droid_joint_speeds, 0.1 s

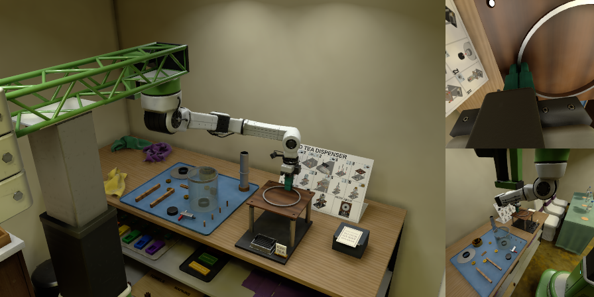R joints -3 68 90 74 -70 -84 18, 744 -338 182, -3 0 -100, -100 0 3, 6. Torso joints 611. Base. Camera -685 -869 1073, 77 47 -42, 51 -86 -2

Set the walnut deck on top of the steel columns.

[0.02, -0.01, 0.00, -0.04, 0.01, 0.01, 0.02, 1.00, 0.000, 0.000, 0.000, 0.00]
